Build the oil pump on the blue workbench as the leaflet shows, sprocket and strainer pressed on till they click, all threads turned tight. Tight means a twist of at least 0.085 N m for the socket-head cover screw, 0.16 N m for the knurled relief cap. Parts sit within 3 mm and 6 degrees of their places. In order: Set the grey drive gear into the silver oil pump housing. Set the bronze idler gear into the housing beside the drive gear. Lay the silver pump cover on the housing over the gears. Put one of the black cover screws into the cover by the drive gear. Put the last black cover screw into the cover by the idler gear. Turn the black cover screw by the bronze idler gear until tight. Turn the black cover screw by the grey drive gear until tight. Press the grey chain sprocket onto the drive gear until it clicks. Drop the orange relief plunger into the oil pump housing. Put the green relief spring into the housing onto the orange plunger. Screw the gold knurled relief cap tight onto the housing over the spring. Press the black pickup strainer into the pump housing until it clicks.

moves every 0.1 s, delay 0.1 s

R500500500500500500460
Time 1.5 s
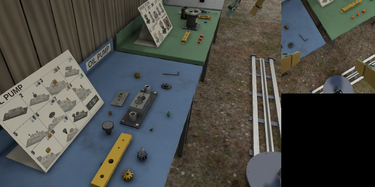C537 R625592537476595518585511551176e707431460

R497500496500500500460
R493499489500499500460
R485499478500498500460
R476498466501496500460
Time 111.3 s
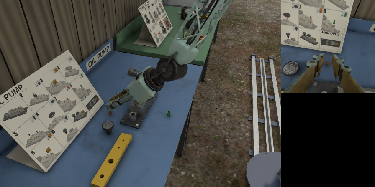C537 R468657445431567527535500594029e587500430

R499504501
R497509502
R495515502
R495517502
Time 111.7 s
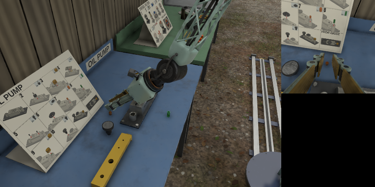C537 R467659445430567526535500594029e586501431

R495516502
R496513502
R497508501
R499504500
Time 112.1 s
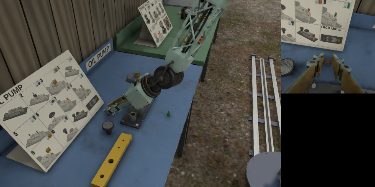C537 R465666446430567526535500594029e582507431

R500502500
hold
hold
R500500500500500500480
hold
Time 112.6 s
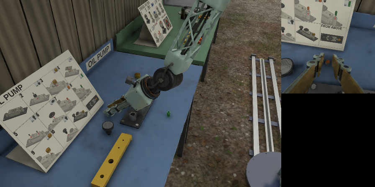C537 R465667446430567526535500594029e582508431

hold
hold
hold
hold
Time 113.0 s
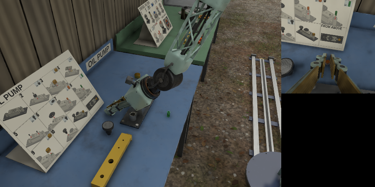C537 R465667446430567526535500594013e581508431

R500500500500500500496
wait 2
R500498500
R500495501
R502490501500501500500
R504485503500502500500
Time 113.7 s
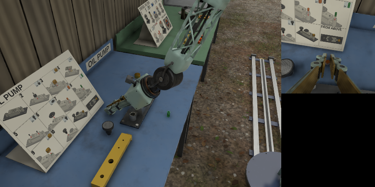C537 R465666446430567527535500593012e582507431

R511481509500504499500
R519480516500506499500
R530480523499508499500
R537481529500510499500
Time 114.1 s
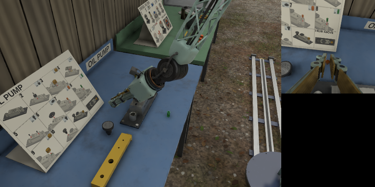C537 R471657451432567530541501591012e587500432

R542483534501511499500
R543485535501511499500
R544486535501511499500
R543488534501511499500
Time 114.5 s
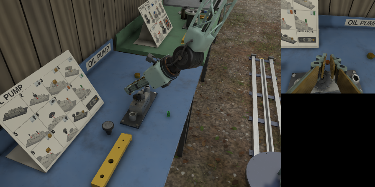C537 R489650466436567539553502585012e595489436

R538493530501510498500
R532497525502509498500
R522502518502507499500
R513506512501505499500
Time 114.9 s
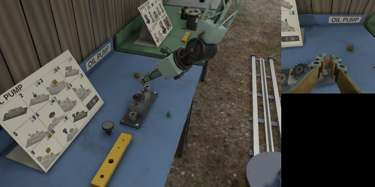C537 R505647477442567546563501578012e601482441

R507508506501504499500
R503506502
hold
R500501500
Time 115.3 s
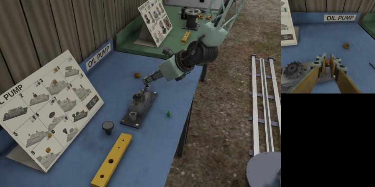C537 R508649480445567550566500575012e599483440

hold
R500501500
hold
hold
hold
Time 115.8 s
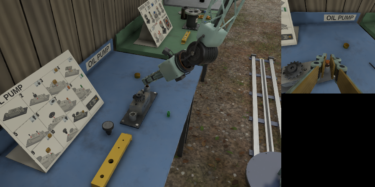C537 R508650480445567550566500575012e599484440

hold
R500501500
R500502500
R500503500
R500504500
R500505500
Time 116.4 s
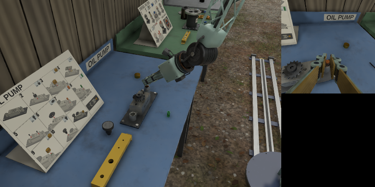C537 R508651480445567550566500575012e598484440

R500505500
R500504500
R500503500
R500502500
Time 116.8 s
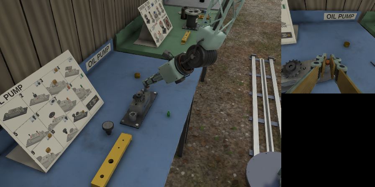C537 R508653480445567550566500575012e597486440

hold
hold
R500500500500500500510
R500500500500500500509
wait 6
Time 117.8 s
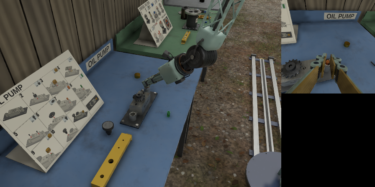C537 R508653480445567550567500575018e597486440

hold
hold
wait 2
R501497500
R501494499500500500508
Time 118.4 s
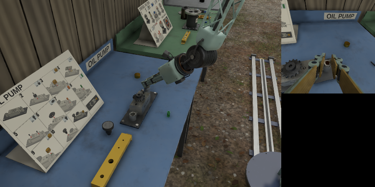C537 R508653480445567550566500575021e597486440

R502489497500499500500
R505486494500499501500
R511488486501498501500
R516492476502496502500
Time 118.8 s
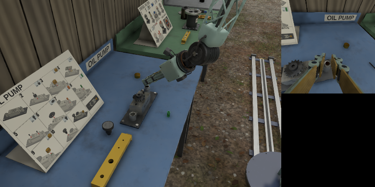C537 R509649478444566549566500575021e600483440

R523498466502495502500
R530502459502495503500
R533506454503495503500
R533509453503495503500
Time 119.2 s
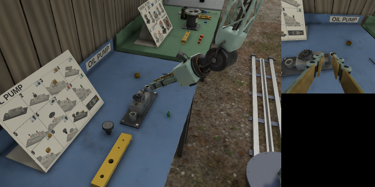C537 R519647464438563546560501580029e604480430

R530511456502495502500
R527511461502496502500
R519512472501497502500
R511513482501497501500
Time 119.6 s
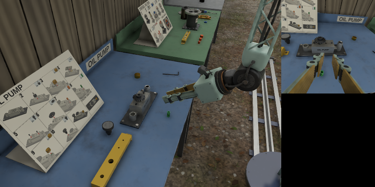C537 R532651445431558543554500584029e604484412

R504512493
R500508497
R499505500
hold
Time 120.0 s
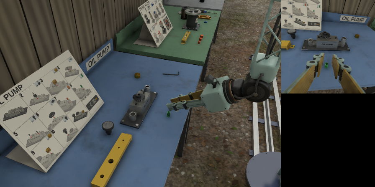C537 R535655440430557542551500586029e601489406

hold
hold
R499504500
R497508501
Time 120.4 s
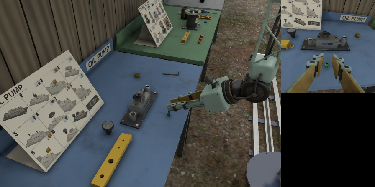C537 R535656440430557542552500586029e601489407

R495514502
R495517503
R495516502
R496512502
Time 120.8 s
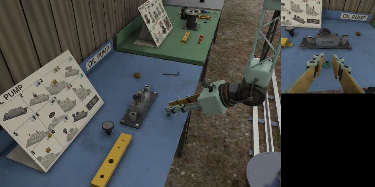C537 R533661441430558542552500586030e596495407

R498508501
R498505501
R499502501
hold
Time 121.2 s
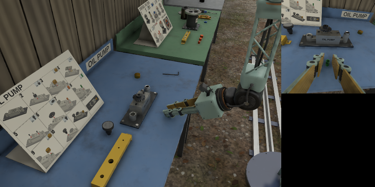C537 R532665442430557542552500586029e593499406

hold
R501499500500500500480
R500500500
hold
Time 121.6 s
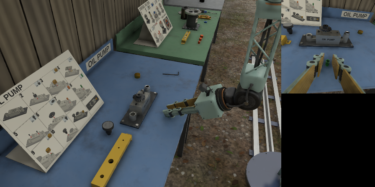C537 R532665442430557542552500586029e593499407

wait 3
R500500500500500500497
hold
hold
R500498500
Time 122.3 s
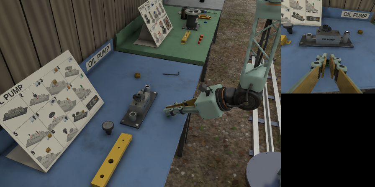C537 R532665442430557542552500586011e593499407

R500495500
R499490502
R497485505500501500500
R492482513500503500500
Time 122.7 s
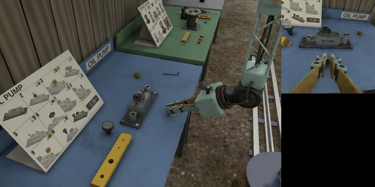C537 R531662442430557542552500586011e595497407

R486480522500504500500
R479479533500505500500
R474479540500505500500
R471481544500505500500
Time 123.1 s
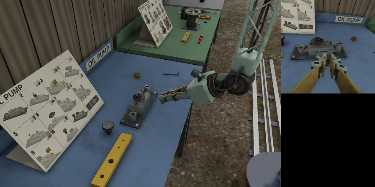C537 R524653454433557547557500582011e598489416

R472482544500506500500
R474485540500505501500
R478490535500504501500
R484497526500503501500
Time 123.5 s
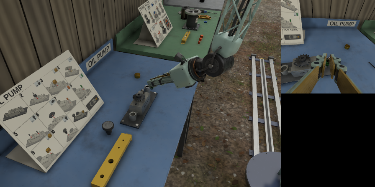C537 R512646472437558552564500577011e599484431

R490503517501503501500
R494506508
R497506503
R500503501
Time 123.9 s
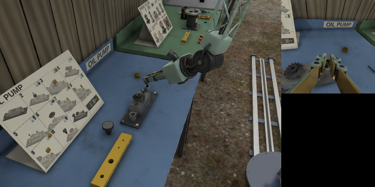C537 R508648479439558554566500575011e597486437

hold
hold
hold
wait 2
R500502499
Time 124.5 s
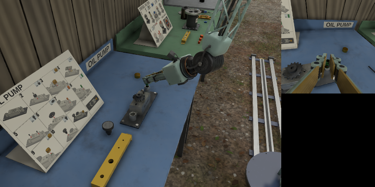C537 R508648479438557554566500575011e596487437

R500503499
R500504500
R500505500
R500506500
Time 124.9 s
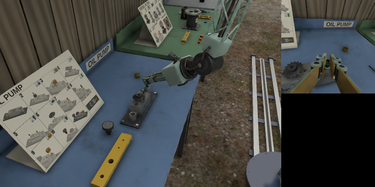C537 R508649479439557554566500575011e595488436

R500506500
R500505500
R500505500
R500505500
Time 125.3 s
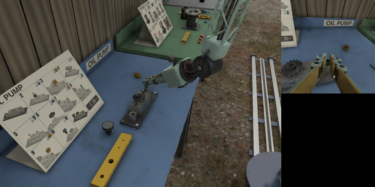C537 R508652479439557554566500575011e594490436

R500504500
hold
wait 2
R500500500500500500509
hold
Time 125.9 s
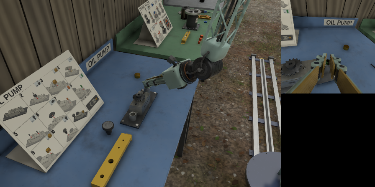C537 R508653479438557554566500575011e593491436

hold
hold
hold
hold
R500497499
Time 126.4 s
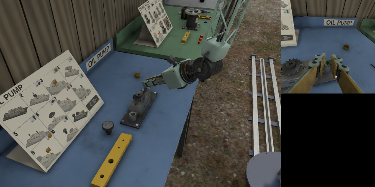C537 R508653479438557554566500575021e593491436

R501492499499501500533
R501483500498505500500
R501477503497510499500
R499478508495515498500
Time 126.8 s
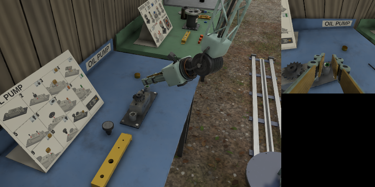C537 R509648479441558556570501572032e595488436

R496481513494519498500
R494488518492520498500
R493495522490521498500
R492499527489521499500
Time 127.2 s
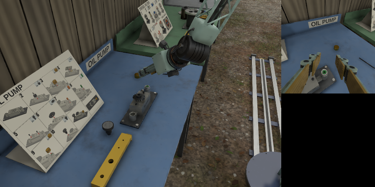C537 R507641486460566563587506549054e600483436

R492502528488521499500
R492504529487521498500
R491507529486521498500
R491508529485521499500
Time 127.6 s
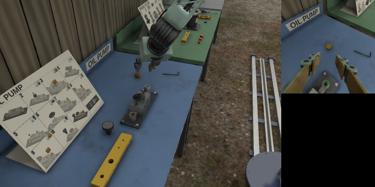C537 R503642498483579559598509517054e597486446

R492508529484521500500
R491510531482520501500
R491511532481520501500
R490513533479520502500
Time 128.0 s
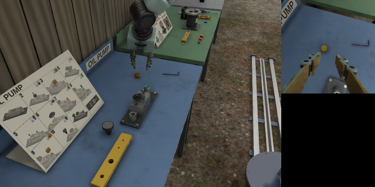C537 R499646511500592540598508482054e591494462

R489517534477520504500
R491519531478517505500
R494521523481513505500
R496518513488508505500
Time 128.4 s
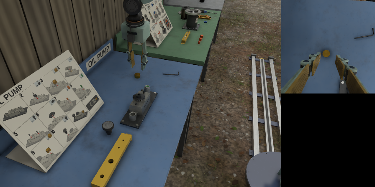C537 R495653525503600509589501454054e588505485

R498512506494504503500
R501506501
hold
R501501499500500501500
